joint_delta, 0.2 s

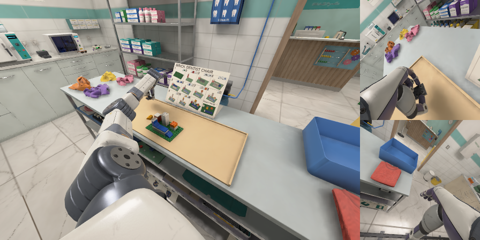R joints -50 79 98 115 94 -100 15, 351 -485 307, 0 0 -100, 100 0 0, 96, tips 15 -12 123, 21 106 124, 4 106 125, -13 107 122, -28 104 102. L joints 42 70 -19 51 29 -83 64, 431 830 69, 1 0 -100, 11 -99 0, 16, tips 17 -25 107, 19 -67 108, 6 -45 62, -10 -43 56, -22 -42 51. Torso joints 655. Base. Head 52 39. Camera 104 68 518, 48 61 -63, 78 -62 0

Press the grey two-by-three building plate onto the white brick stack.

R500501501499500499500500 L390568529661578424614485t501486494i502514494m500500500r500501500l500500500 B500500500
